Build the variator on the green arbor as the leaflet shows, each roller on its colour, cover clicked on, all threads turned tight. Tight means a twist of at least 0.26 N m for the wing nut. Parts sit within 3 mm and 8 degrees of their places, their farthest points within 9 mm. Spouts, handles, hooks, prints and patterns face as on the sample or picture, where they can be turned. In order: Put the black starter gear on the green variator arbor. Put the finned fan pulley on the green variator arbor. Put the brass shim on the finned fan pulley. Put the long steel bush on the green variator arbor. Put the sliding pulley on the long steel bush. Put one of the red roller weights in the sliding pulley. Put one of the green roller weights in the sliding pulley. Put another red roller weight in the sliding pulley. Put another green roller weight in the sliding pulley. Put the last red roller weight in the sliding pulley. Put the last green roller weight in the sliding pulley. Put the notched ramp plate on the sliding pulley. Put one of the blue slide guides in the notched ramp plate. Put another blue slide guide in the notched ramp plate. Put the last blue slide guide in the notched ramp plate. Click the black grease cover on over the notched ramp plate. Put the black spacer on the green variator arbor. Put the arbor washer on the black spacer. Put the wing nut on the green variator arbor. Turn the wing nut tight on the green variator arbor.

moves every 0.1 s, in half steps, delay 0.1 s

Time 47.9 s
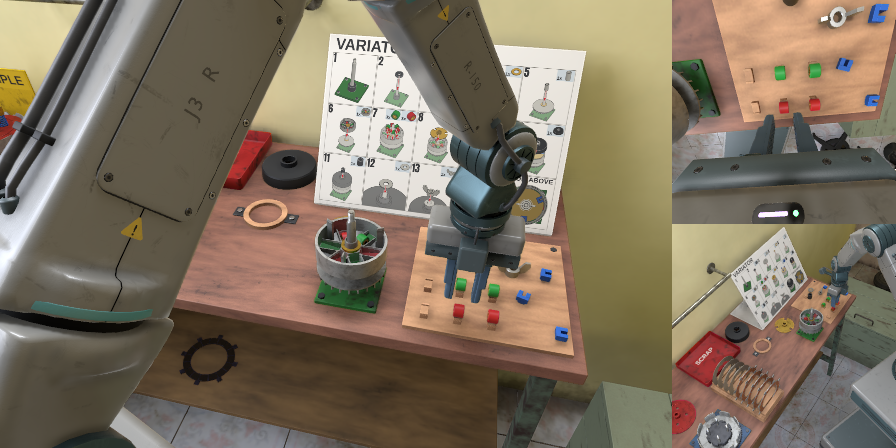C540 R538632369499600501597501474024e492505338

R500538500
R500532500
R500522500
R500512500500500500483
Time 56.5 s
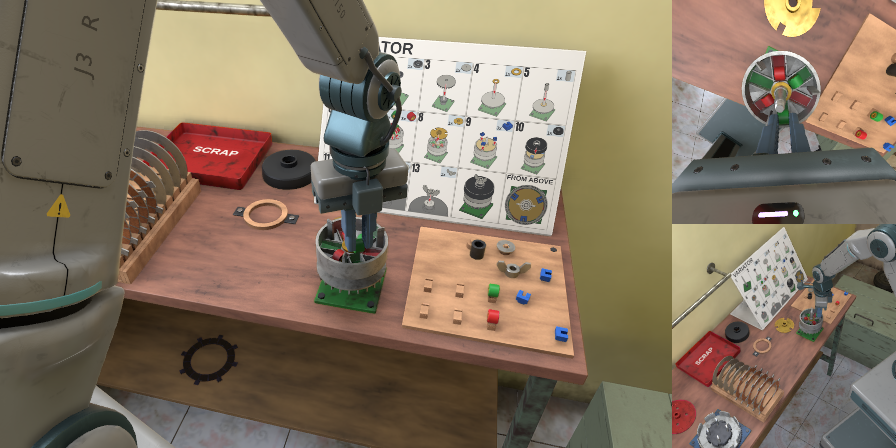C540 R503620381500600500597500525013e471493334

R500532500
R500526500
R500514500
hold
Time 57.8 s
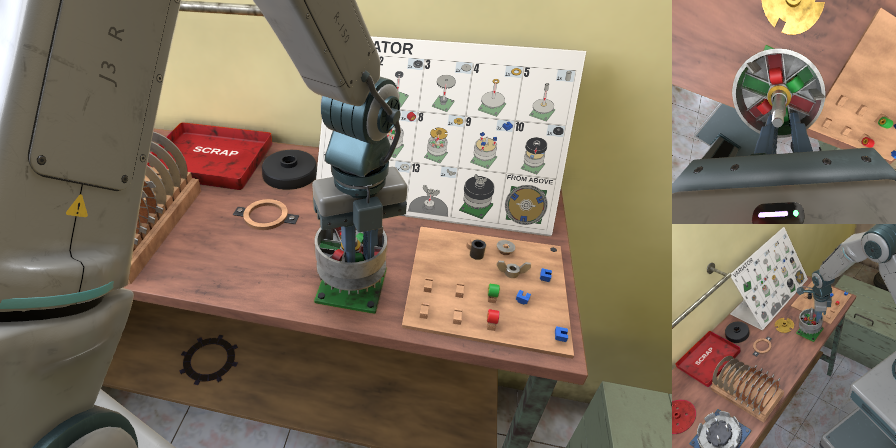C540 R503622381500600501597500525016e472494334

R514452498
R539474489500506500500
R566496478500514500508
R589518469500526500500
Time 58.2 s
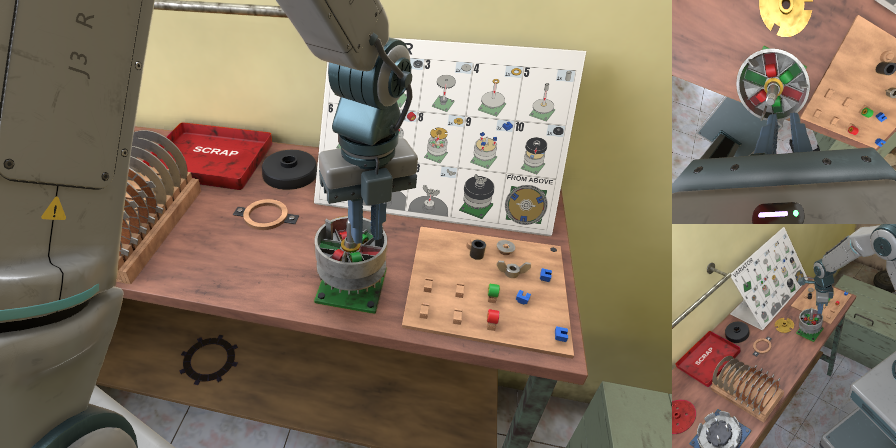C540 R509614380500600501597500523016e474492330

R601528467500534500500e549528518
R606536465500540500500e553536522
R606540465500542500500
R602546463500538500500
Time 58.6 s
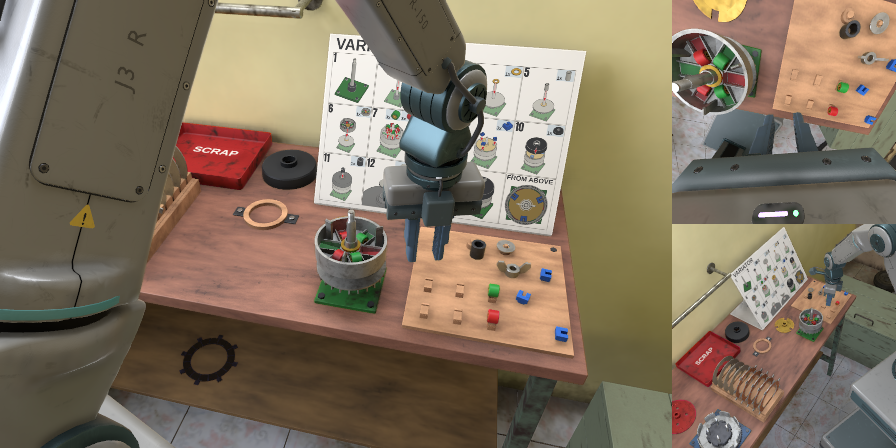C540 R530620373500600501600501498024e485498334

R595548466500532500500
R573546475500522498500
R548538484500512498500
R521522491
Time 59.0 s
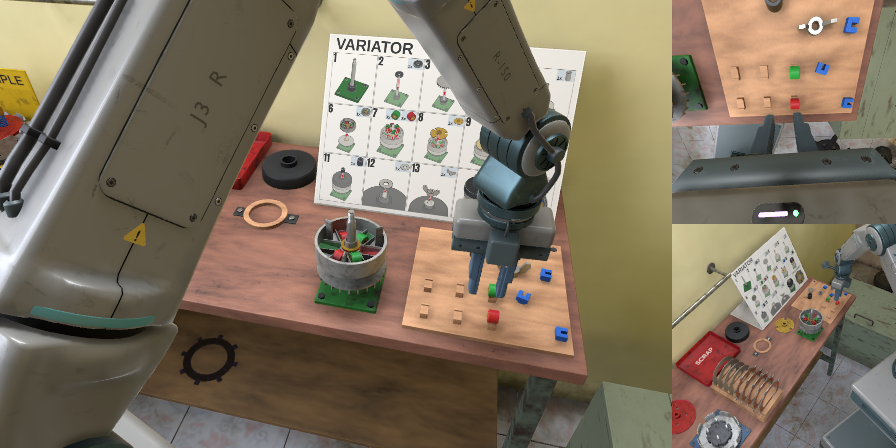C540 R547630367500600500598501478024e496507337

R508506497
hold
hold
R500516500500502500500
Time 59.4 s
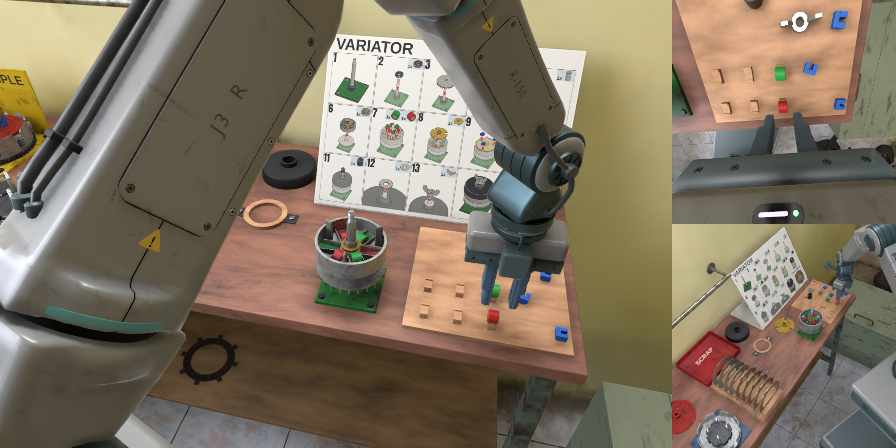C540 R549631366500600501597500477024e497508337

R500532500
R500538500
R500532500
R500520500
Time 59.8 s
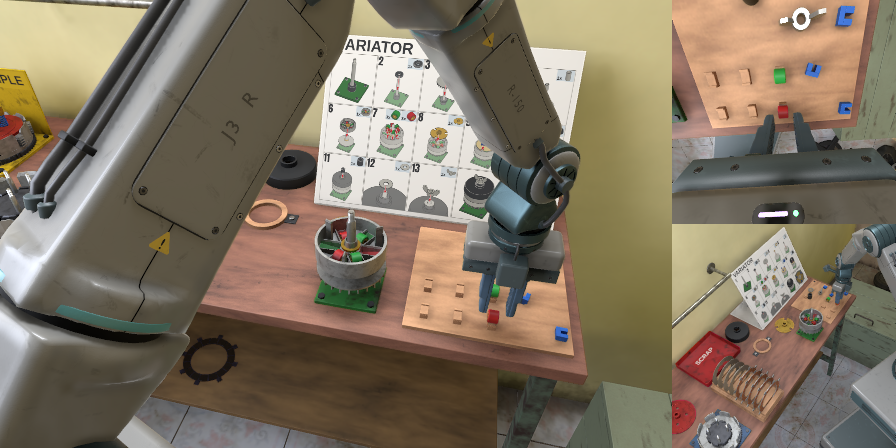C540 R549637366500600500597500476024e500512339

R500512500500500500483
R500506500
hold
hold
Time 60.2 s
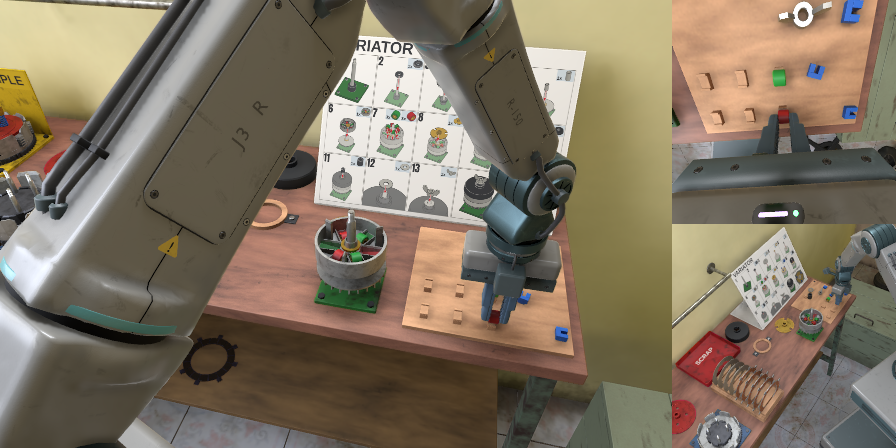C540 R549640366500600501597500476013e500513339

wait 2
R490482503500496500500
R479458511500486500500
R453438524500456500500
R432434535500424500500
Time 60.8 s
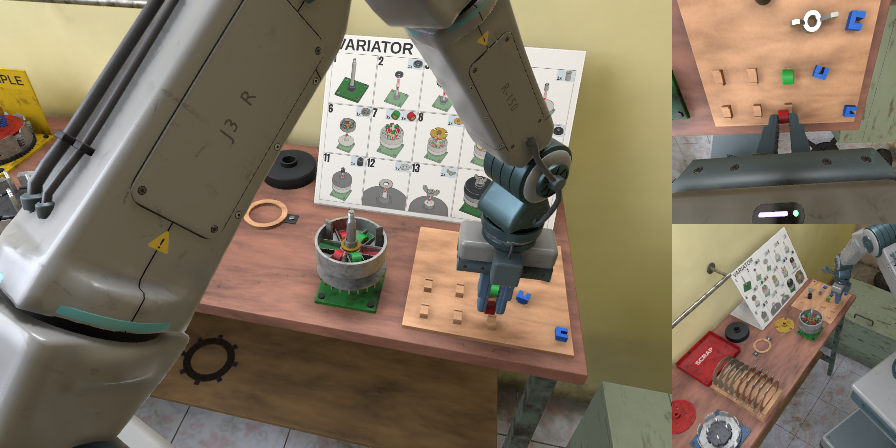C540 R545632369500600501599500490013e496507337

R420438540500402500500e455448475
R420444538500394500500e461456475
R422452538500392500500e467464476
R422456540498394500500
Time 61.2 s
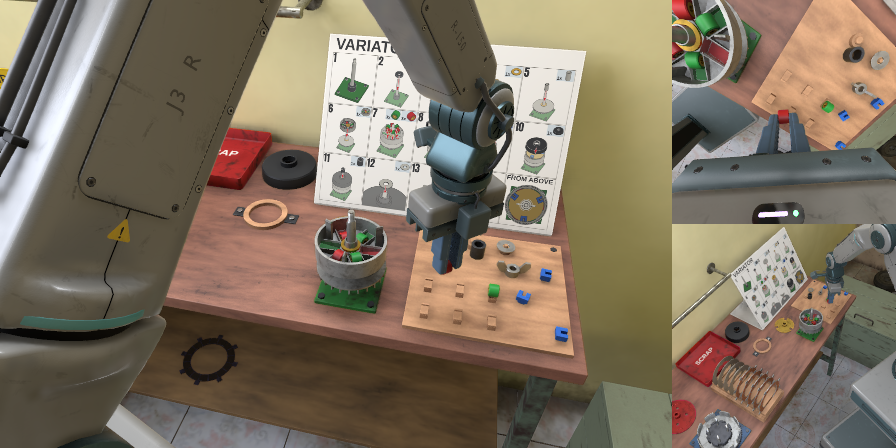C540 R528620377500600501581499559013e487497331

R415458545498396500500
R411464545500406500500
R426482535500434502500
R449502524500464502500
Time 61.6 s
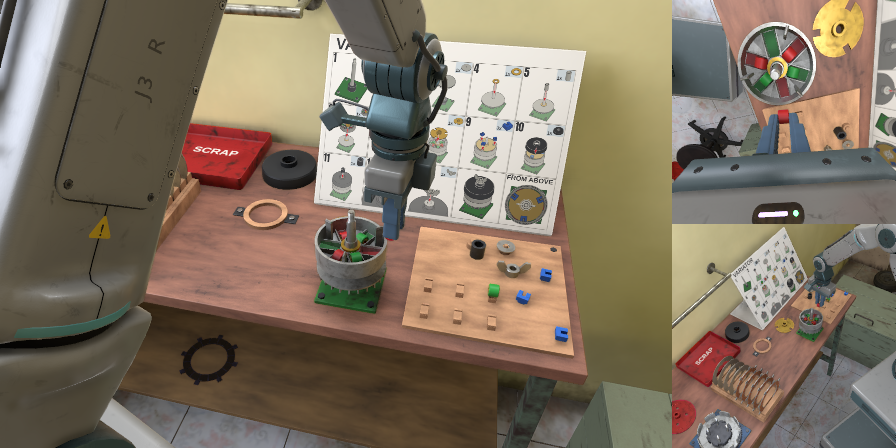C540 R511613385500600501529499596013e482493328

R475510513500486500500
hold
hold
hold
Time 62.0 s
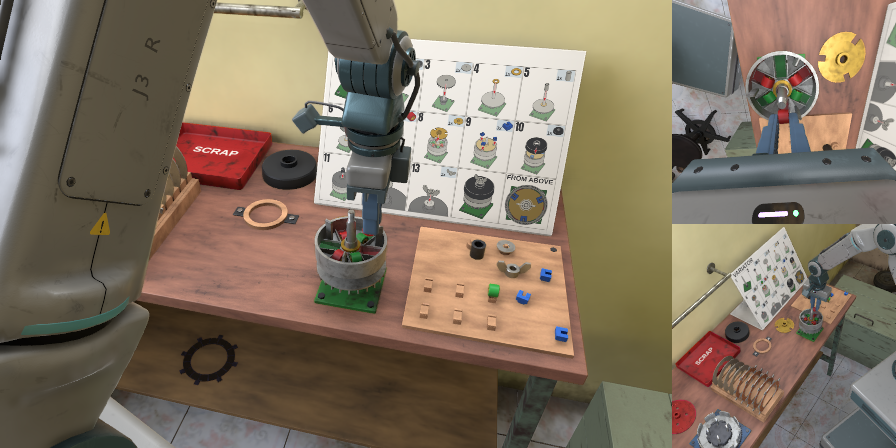C540 R508615386500600501522499597013e481493329

hold
hold
R500516500
R500532500500500502500
R500540500
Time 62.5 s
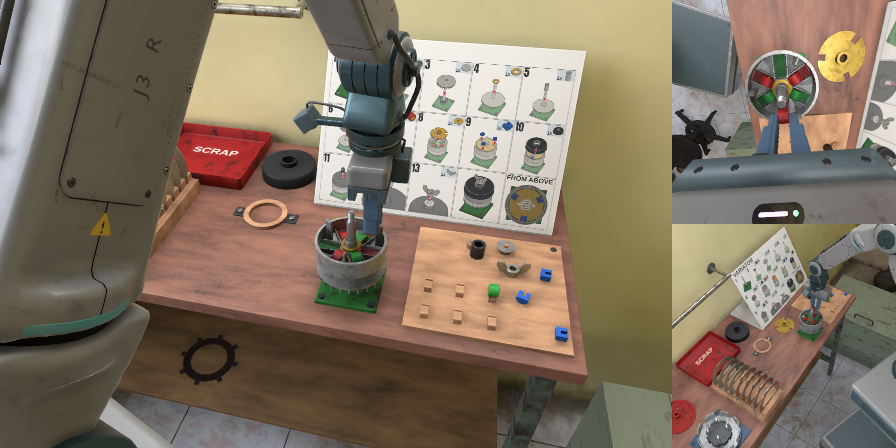C540 R508617387500600501523499597013e482495331

R500536500
R500530500
R500526500
R500516500
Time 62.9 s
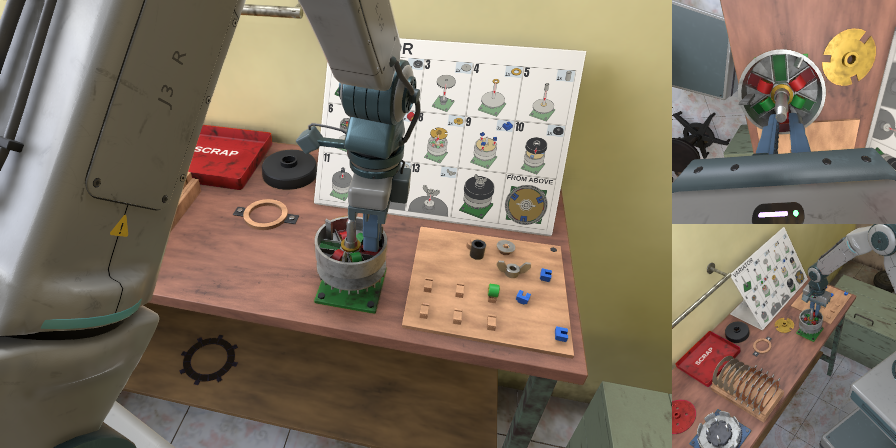C540 R508624387499600501523499597013e485498334

R500506500
hold
hold
R500500500500500500510
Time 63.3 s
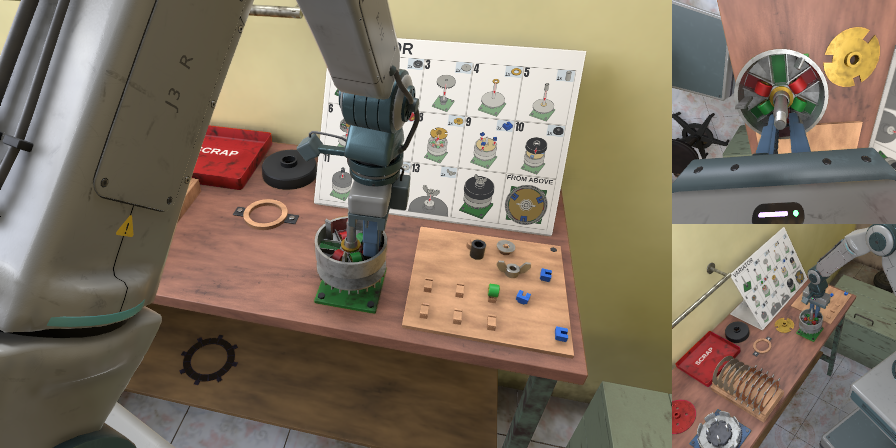C540 R508625387499600501523499597013e485499335

R500500500500500500503
R500494500
R500470500
R499444494
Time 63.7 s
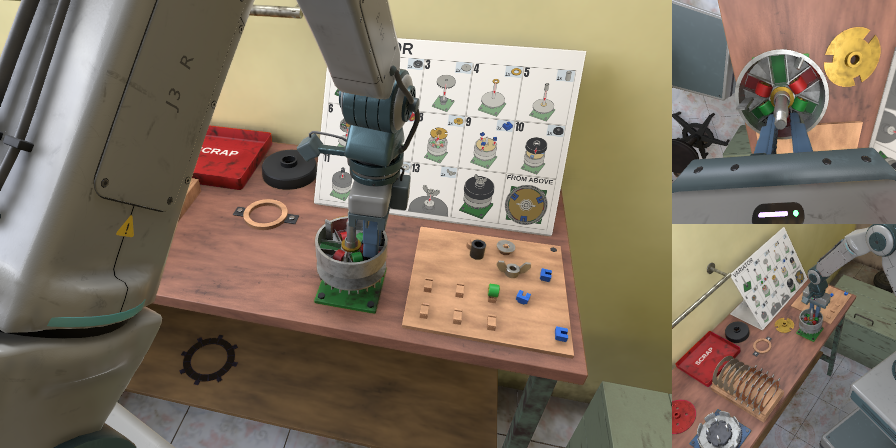C540 R508624387499600501523499597016e484497333

R507440491
R519456490500508500500
R549484488500536500500
R579508486500566500508
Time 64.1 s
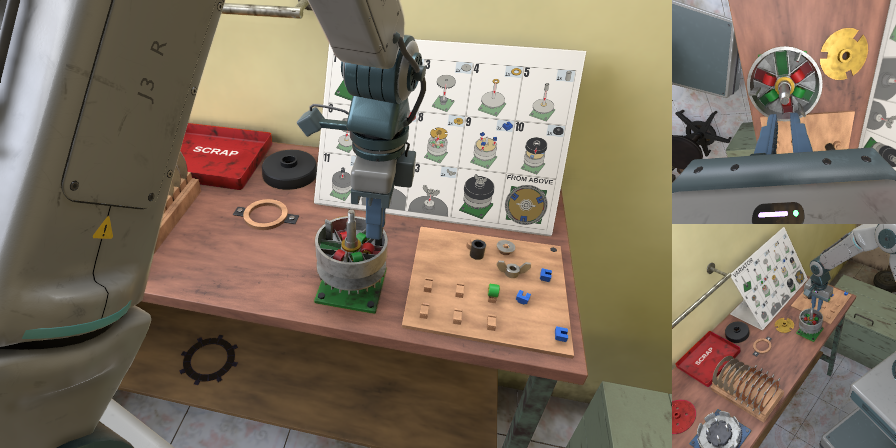C540 R510614385499600501527499596016e483493328

R593524485498592500500
R591530485500604500500e520534534
R585530486500608500500
R583532488500610500500
